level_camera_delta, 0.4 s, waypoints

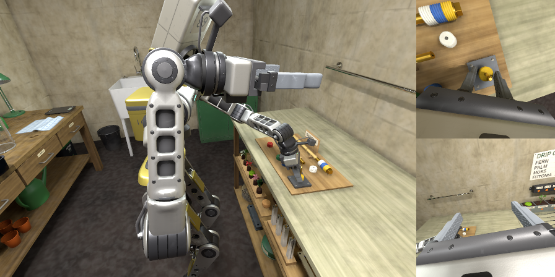R 132 89 363, 97 13 20, 21 -6 -98, 110. L 338 584 679, 38 91 -15, -37 0 -93, 38. Base. Camera 627, -3 49 87, 100 7 0

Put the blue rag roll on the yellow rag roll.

R500500500 L495491501500500500506 B500500500
